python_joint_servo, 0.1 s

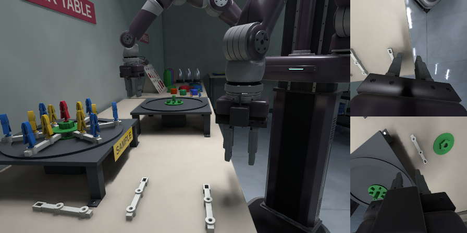R joints 35 45 17 76 0 43 -62, 448 -463 149, -1 1 -100, 46 -89 -1, 36. L joints -8 50 18 77 0 34 34, 520 126 91, -1 0 -100, -44 90 0, 36. Torso joints 729. Base. Camera 872 357 291, -60 -76 -27, -78 63 -3
right.servo_j([0.615, 0.777, 0.303, 1.320, -0.004, 0.755, -1.090])
right.gripper.move(0.036)
left.servo_j([-0.134, 0.879, 0.316, 1.351, 0.001, 0.600, 0.593])
left.gripper.move(0.036)
torso.move(0.729)
base.move(0.000, 0.000, 0.000)

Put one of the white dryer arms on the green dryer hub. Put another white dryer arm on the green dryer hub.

right.servo_j([0.587, 0.956, 0.254, 1.142, -0.007, 0.785, -1.226])
left.servo_j([-0.123, 1.060, 0.228, 1.133, -0.005, 0.719, 0.747])
